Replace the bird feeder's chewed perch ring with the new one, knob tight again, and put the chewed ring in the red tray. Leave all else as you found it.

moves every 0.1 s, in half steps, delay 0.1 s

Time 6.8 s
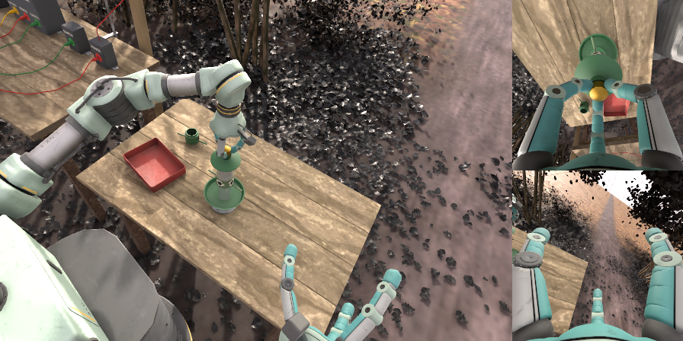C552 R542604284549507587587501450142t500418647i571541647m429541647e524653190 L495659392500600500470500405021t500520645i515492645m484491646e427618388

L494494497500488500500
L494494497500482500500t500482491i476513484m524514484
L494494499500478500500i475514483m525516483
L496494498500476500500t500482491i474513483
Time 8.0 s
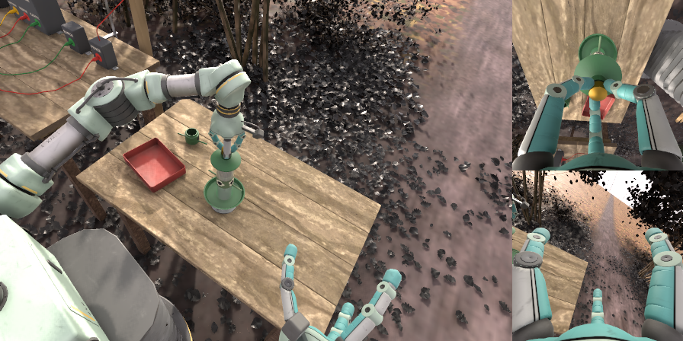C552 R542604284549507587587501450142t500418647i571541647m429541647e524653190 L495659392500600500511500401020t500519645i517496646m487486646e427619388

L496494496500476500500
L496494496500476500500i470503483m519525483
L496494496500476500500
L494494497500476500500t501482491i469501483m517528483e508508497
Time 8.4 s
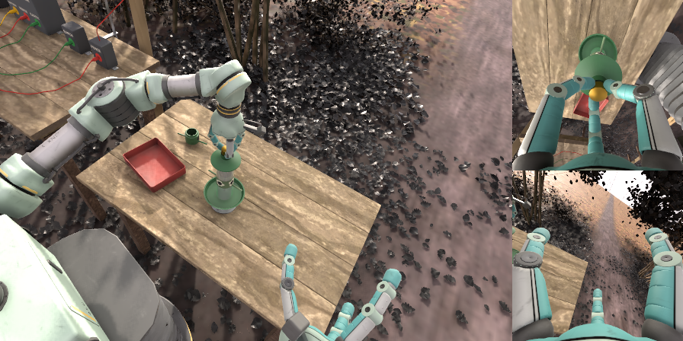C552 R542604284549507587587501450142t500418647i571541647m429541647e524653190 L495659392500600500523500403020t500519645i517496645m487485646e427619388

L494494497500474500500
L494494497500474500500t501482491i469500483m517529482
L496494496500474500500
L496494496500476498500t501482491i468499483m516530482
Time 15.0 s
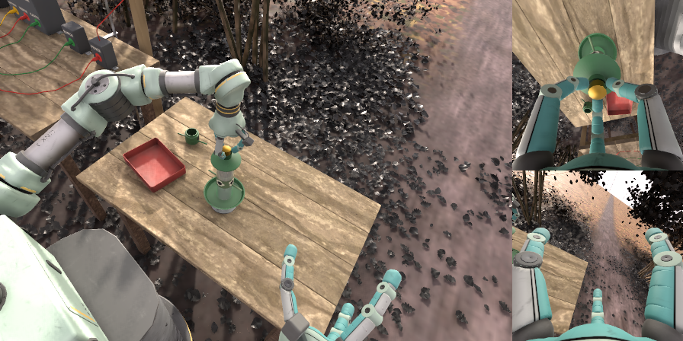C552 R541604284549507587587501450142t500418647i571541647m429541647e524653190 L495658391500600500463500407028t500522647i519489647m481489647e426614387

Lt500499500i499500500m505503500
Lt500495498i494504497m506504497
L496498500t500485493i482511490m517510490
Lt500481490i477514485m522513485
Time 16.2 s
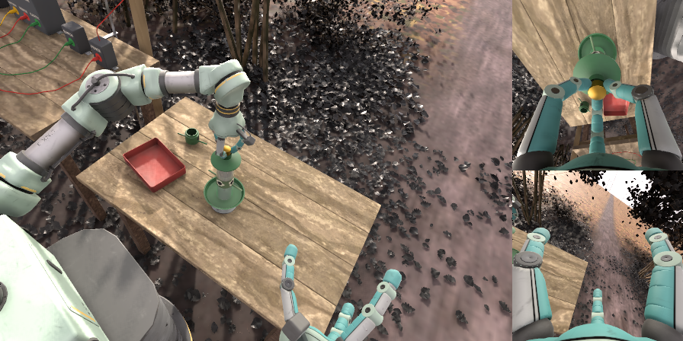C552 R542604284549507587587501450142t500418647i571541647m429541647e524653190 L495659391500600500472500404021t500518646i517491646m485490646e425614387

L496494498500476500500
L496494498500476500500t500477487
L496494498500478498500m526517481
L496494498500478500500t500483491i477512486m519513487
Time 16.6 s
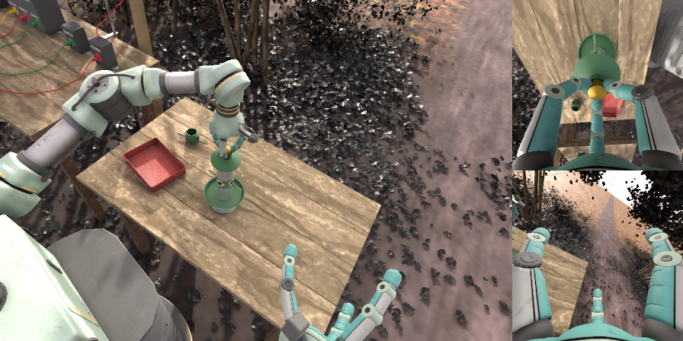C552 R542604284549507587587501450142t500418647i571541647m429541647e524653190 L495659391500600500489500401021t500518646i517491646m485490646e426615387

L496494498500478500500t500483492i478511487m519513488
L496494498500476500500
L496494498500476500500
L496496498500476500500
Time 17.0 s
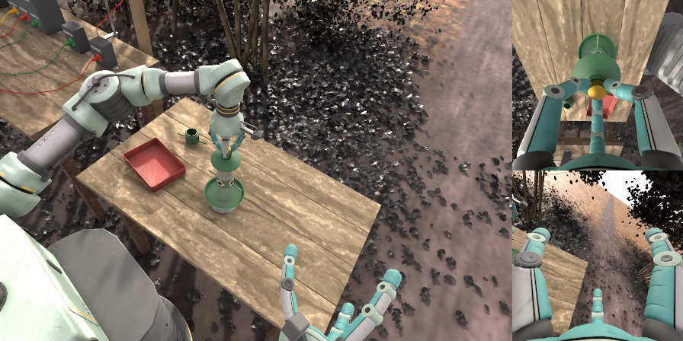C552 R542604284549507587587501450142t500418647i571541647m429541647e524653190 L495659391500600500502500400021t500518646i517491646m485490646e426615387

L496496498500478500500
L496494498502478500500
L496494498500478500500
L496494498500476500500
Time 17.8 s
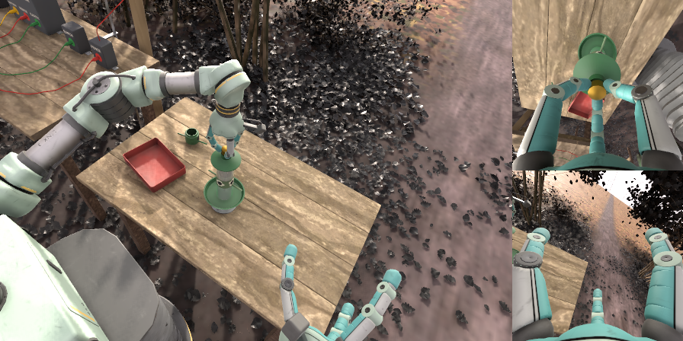C552 R542604284549507587587501450142t500418647i571541647m429541647e524653190 L495659391500600500533500406021t500518646i517490646m485490646e426616387

L496494498500478500500e508512497
L496496498500476500500
L496496498500474500500
L496496498502470500500
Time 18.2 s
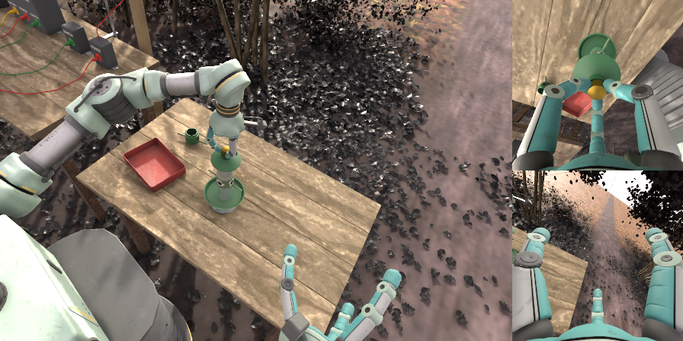C552 R542604284549507587587501450142t500418647i571541647m429541647e524653190 L495659391500600500548500412021t500518646i517490646m484490646e426617388

L496494498502466500500
L496494498500460500500
L496496498500452498500
L496496498500444498500
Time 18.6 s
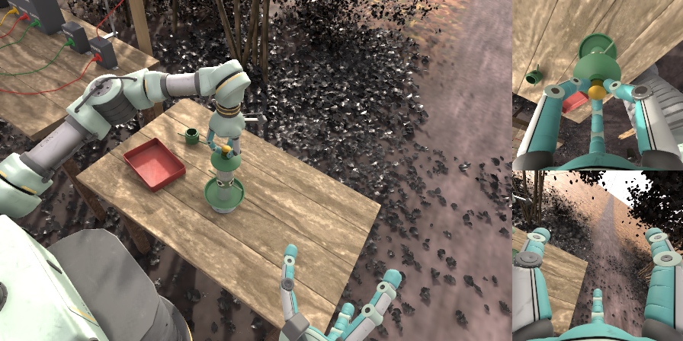C552 R542604284549507587587501450142t500418647i571541647m429541647e524653190 L495659391500600500567500426021t500518646i517490646m484490646e427618388

L496496498500434500500
L498496500500428500500
L498496500500428500500t501482491i476512486m521514486
L496496500500432500500t501483491i477511487m519514487
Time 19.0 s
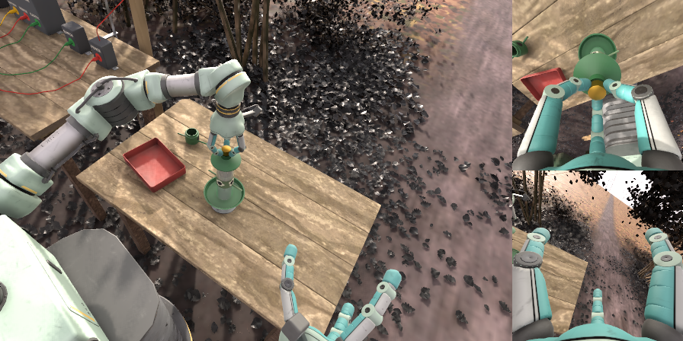C552 R541604284549507587587501450142t500418647i571541647m429541647e524653190 L495659391500600500592500461021t500518646i517490646m484490646e427619388

L496496500500446500500
L496496500500462500500m520513487
L496496498500480500500
hold
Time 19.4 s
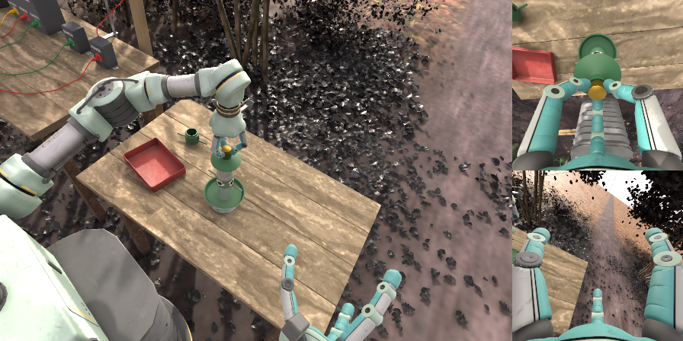C552 R542604284549507587587501450142t500418647i571541647m429541647e524653190 L495659391500600500599500488021t500518646i517490646m484491646e427620388

L496496498500498500500
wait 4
L496494498i478513487
hold
hold
L496494498500482500500t501485493i481511489m518511489
L496494498500458500500t501487494i483509491m516510491
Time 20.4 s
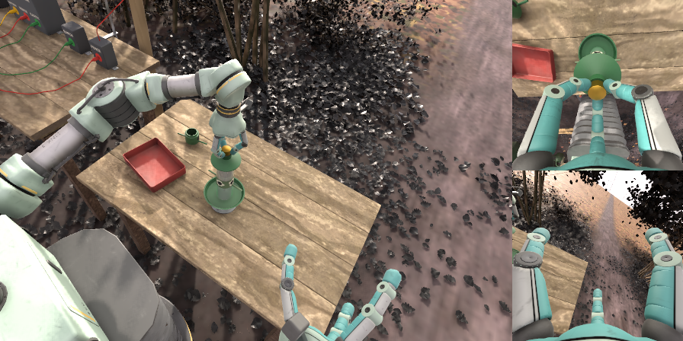C552 R542604284549507587587501450142t500418647i571541647m429541647e524653190 L495659391500600500599500489021t500518646i517490646m484491646e427620388

L496494498500424500500t501488495i484508492m514509492
L496492498500398500500t501489495i485508493m513509493e505498493
L494492499500378500500t501489495i486507493m512509493
L494492499500368500500t501490495m511508493
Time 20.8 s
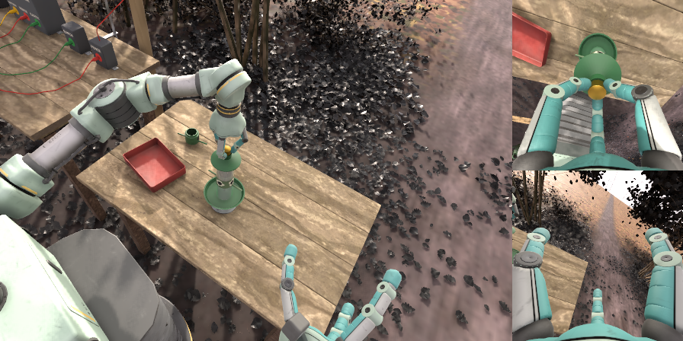C552 R542604284549507587587501450142t500418647i571541647m429541647e524653190 L495658391499600500587501549022t500519647i518491647m484491647e428620388

L494494499500364500500t501489495i485507493m512508493
L494492499500364500500t501487494i484507492m514508492
L496492498500366500500t501486494i483508491m516509491
L496492498500368500500i483509491
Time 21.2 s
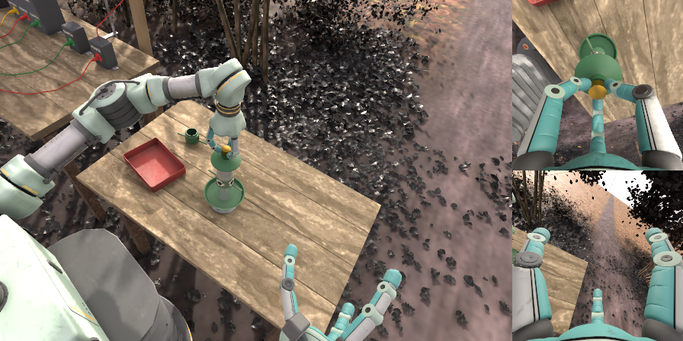C552 R542604284549507587587501450142t500418647i571541647m429541647e524653190 L495658391500600500529500596022t500519647i517491647m483491647e428623388

L494492499500370500500e508502495
L494492499500372500500t501486494e504496496
L494490499500372500500e504494496
L494490499500370500500e506496495
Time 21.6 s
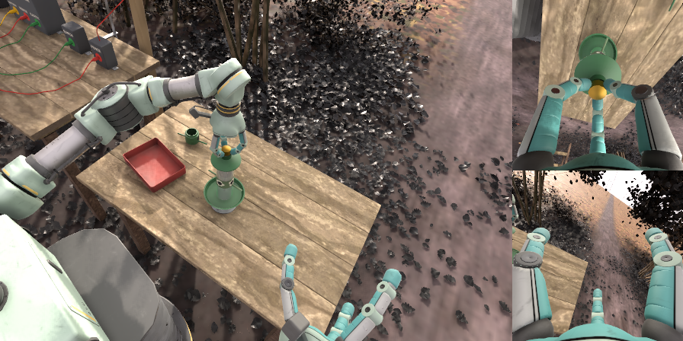C552 R542604284549507587587501450142t500418647i571541647m429541647e524653190 L495658392500600500449500586022t500519647i517490647m484491647e428623388

L494490499500370500500e506498495
L494490497500370500500e506498495
L496490496500372500500e503486492
L496490498500374500500e501482492
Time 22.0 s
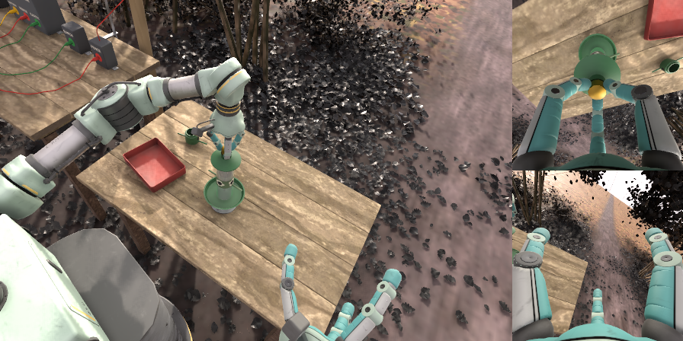C552 R542604284549507587587501450142t500418647i571541647m429541647e524654190 L495658392500600500402500519022t500518647i517490647m484490647e428623388

L496490498500392500500
L496490498502420500500
L496490498500452500500
L496490498
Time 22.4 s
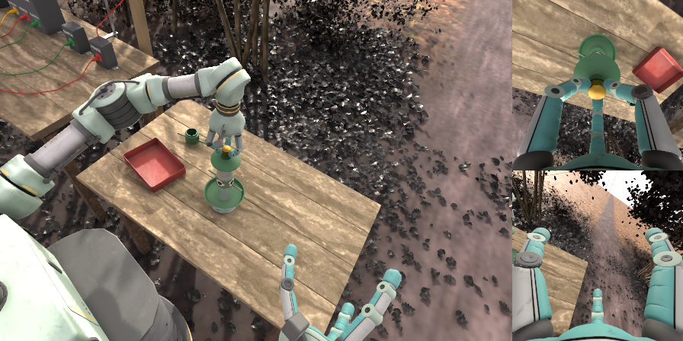C552 R542604284549507587587501450142t500418647i571541647m429541647e524653190 L495658391499600500410499457022t500519647i517490647m484490647e428622388

L496490498500494498500
hold
hold
L496496498
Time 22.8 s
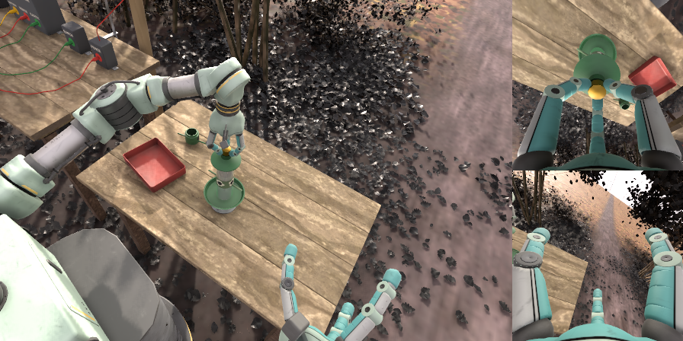C552 R542604284549507587587501450142t500418647i571541647m429541647e524653190 L495658391500600500412500452022t500519647i517490647m484490647e428622388

hold
L496496498
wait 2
L496492498500502500500t500493496i490505495m509506495
L496490498500506500500t500499500i499501500m501501500
L496490498500518500500t500501500i501499500m499499500
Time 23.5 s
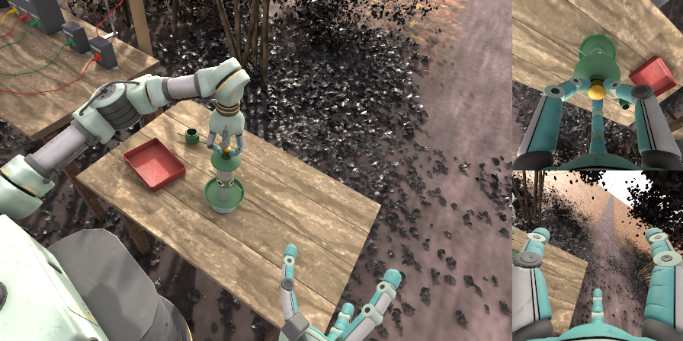C552 R542604284549507587587501450142t500418647i571541647m429541647e524654190 L495658391500600500411500454023t500519647i517490647m483490647e428622388

L496490498500534500500t500502500i502499500m498499500
L496494498500564500500t500503499i503498499m498498499
L496500500500592500500t500505499i504498499m497498499
L496502500500614500500t500504500i503499500
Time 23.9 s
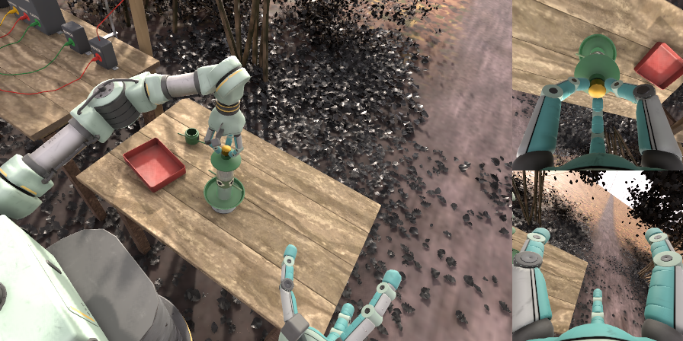C552 R541604284549507587587501450142t500418647i571541647m429541647e524653190 L495657391500600500401500489030t500523646i520488647m480488647e428620388

L496500500500622500500t500502500i501500500
L496498500500626500500
L496498498500628500500
L498498500500628498500
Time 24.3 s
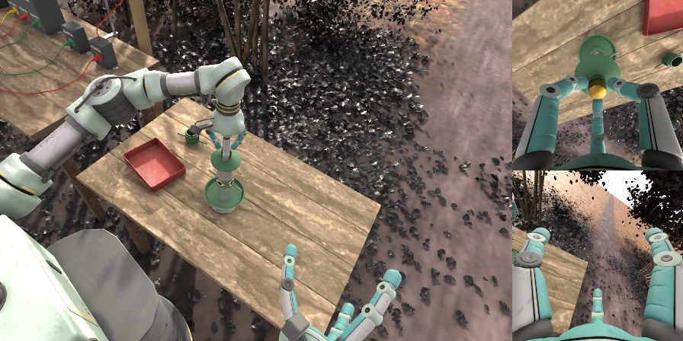C552 R542604284549507587587501450142t500418647i571541647m429541647e524653190 L495657391499600500423500564033t500525646i521488647m478487646e427617387

L498498498500628498500
L496498500500628500500
L496498498500628500500
L496498498500628500500e505494493
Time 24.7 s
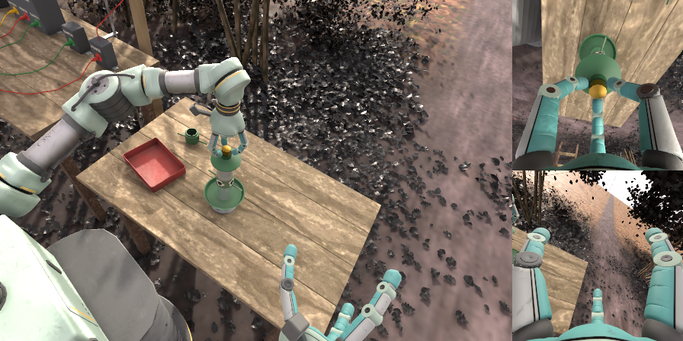C552 R541604284549507587587501450142t500418647i571541647m429541647e524653190 L495658391500600500505500600033t500525646i521488647m478487646e426614386

L496498498500628500500
L496498500500628500500
L496498500500628500500
L496498500500628500500
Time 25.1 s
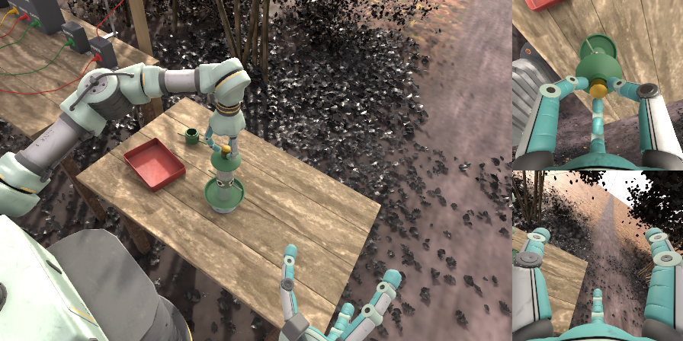C552 R541604284549507587587501450142t500418647i571541647m429541647e524653190 L495658391499600500570500571033t500525646i521488647m478487646e426612386

L496498498500628500500
L498498498500628498500
L496498500500628500500
L496498500500628500500
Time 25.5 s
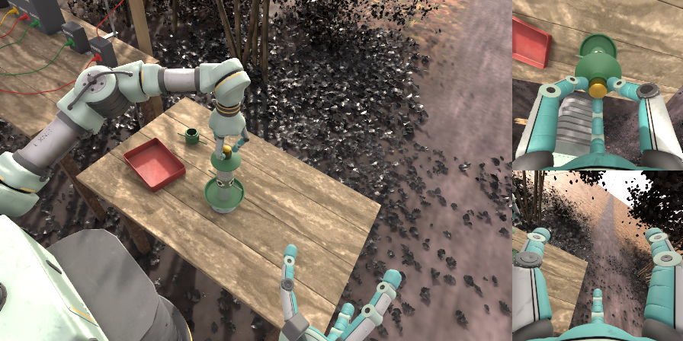C552 R541604284549507587587501450142t500418647i571541647m429541647e524653190 L495658391500600500600500497033t500525646i521488647m478487646e425610385

L496498500500628500500
L498498498498628500500
L496498498498628500500e506502497
L496498498500628500500
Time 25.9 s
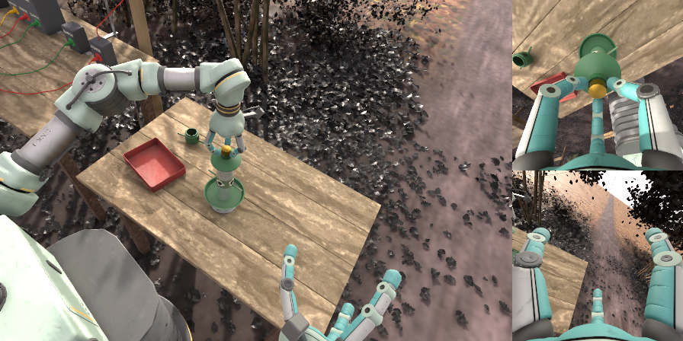C552 R541604284549507587587501450142t500418647i571541647m429541647e524653190 L495658391500600500565500424033t500525646i521488647m478487646e425609384

L496498500500628498500
L496498500500624498500
L496498500500614500500
L496498500500588500500
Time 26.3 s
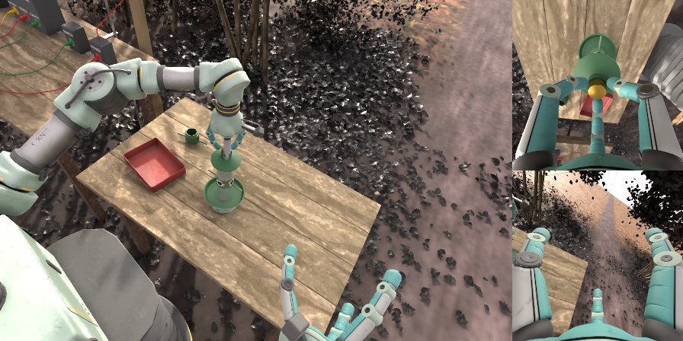C552 R541604284549507587587501450142t500418647i571541647m429541647e524654190 L495658391500600500484500401033t500525646i521488647m478487646e425608384

L498498498500560500500
L498498500500532500500
hold
hold
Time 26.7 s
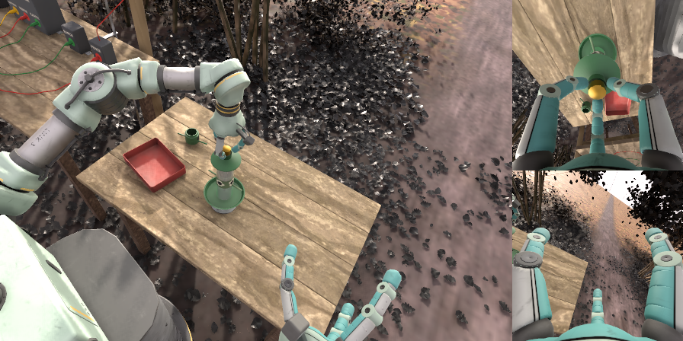C552 R542604284549507587587501450142t500418647i571541647m429541647e524654190 L495658391500600500464500407033t500525646i521488647m478487646e425607384

L496498498
hold
Lt500496500i496502500m503502500
L496498500500498500500t500495500i496503500m504502500
L496498500500494500500i496503500m504502500
L496498500500480500500t500495500i496503500m504502500
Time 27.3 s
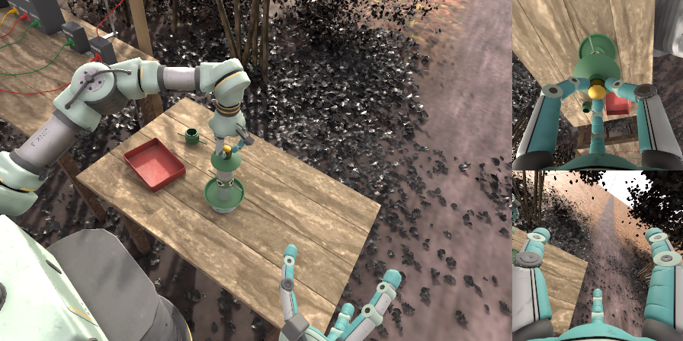C552 R542604284549507587587501450142t500418647i571541647m429541647e524653190 L495658391500600500467500406026t500520647i519490647m482489647e425607384

L496498498500462500500t500501500i500500499m504502500
L496498498500430500500t500499500i498501499m501501500
L496498500500402500500t500495497i491504496m506505496
L496496500500380498500t500490496i486507494m511508494
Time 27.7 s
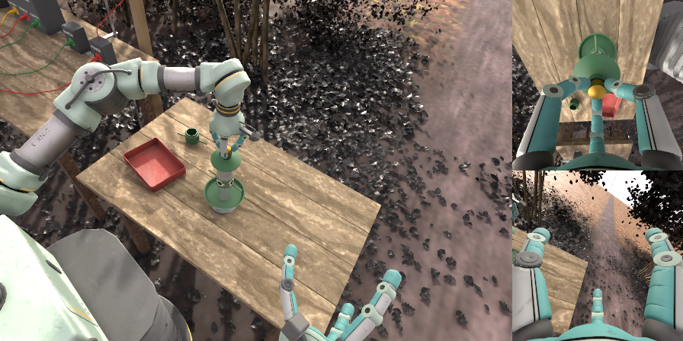C552 R542604284549507587587501450142t500418647i571541647m429541647e524653190 L495658391500600500514500401024t500520646i518491647m483490646e425608384

L496496498500370498500t500491496i488506495m509506495
L496496498500366500500t500491496i487506494m510506495e506514501
L496496498500366500500t500490496i486507494m512507494
L496496498500366500500t500488495i484507492m513508493
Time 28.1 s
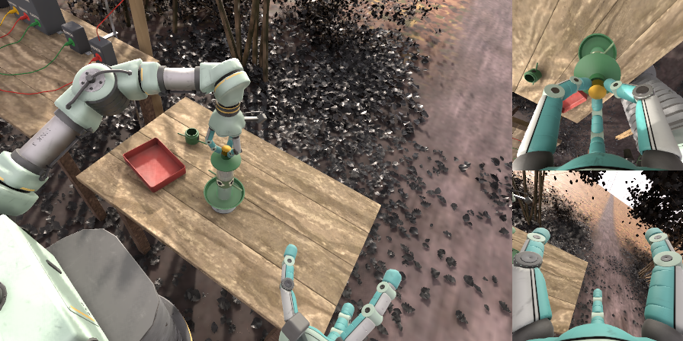C552 R542604284549507587587501450142t500418647i571541647m429541647e524653190 L495658391500600500584500446022t500519646i518491647m484490646e425609385

L496494498500366500500t500487494i483508491m515509492
L496494498500366500500i482508491
L496494498500364500500
L494494499500364500500
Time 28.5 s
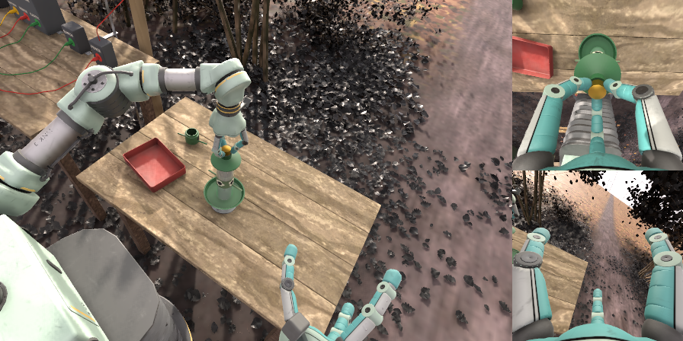C552 R542604284549507587587501450142t500418647i571541647m429541647e524653190 L495658391500600500598500519022t500519646i518491646m484490646e425611385

L494494499500366500500e508516501
L494494499500366500500
L496494498500366500500
L496494498500364500500
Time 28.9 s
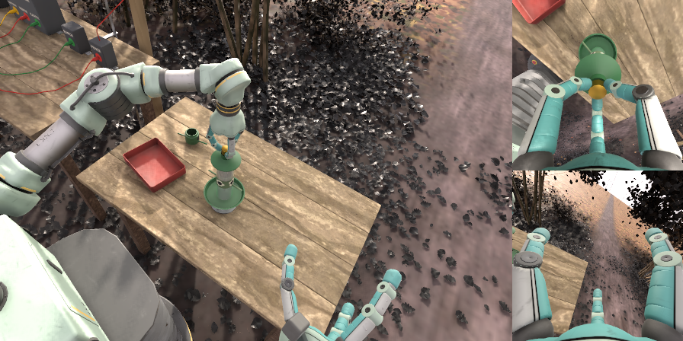C552 R542604284549507587587501450142t500418647i571541647m429541647e524653190 L495658391500600500549500587022t500519646i517492646m484490646e426613386

L496494498500366500500
L496494498500366500500
L496494498500366500500
L496492498500364500500
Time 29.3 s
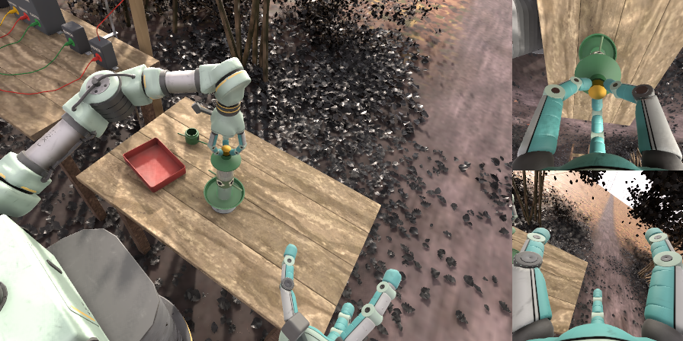C552 R542604284549507587587501450142t500418647i571541647m429541647e524653190 L495658392500600500465500594022t500519646i517491646m484490646e426615387

L496492498500364500500e510520499
L496492498500366500500
L496492498500366500500
L496492498500370500500
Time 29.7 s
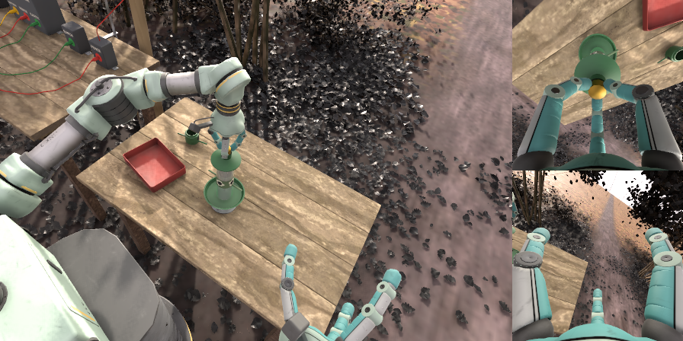C552 R542604284549507587587501450142t500418647i571541647m429541647e524653190 L495658391500600500406500534022t500519646i517491647m484490646e427618388

L496492498500378500500
L496492498500406500500
L496492498500434500500
L496492498500466500500
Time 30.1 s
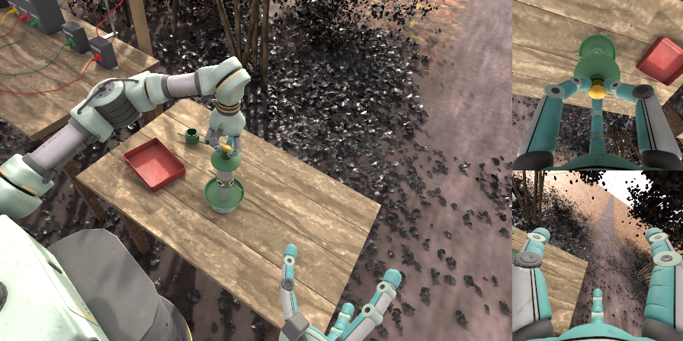C552 R542604284549507587587501450142t500418647i571541647m429541647e524653190 L495658391500600499404500471022t500519646i517491647m484490646e428620388

hold
hold
hold
L496498498
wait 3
